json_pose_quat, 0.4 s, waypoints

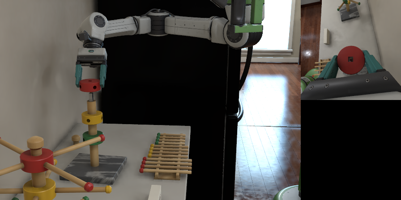R 891 23 325, 17 57 -80, 96 -29 0, 71. Base. Camera 1017 1441 671, -22 -93 -28, -97 23 -1
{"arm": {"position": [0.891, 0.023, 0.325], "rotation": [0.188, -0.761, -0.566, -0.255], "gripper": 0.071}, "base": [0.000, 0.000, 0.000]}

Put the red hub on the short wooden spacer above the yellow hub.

{"arm": {"position": [0.890, 0.023, 0.301], "rotation": [0.187, -0.761, -0.566, -0.254], "gripper": 0.061}}
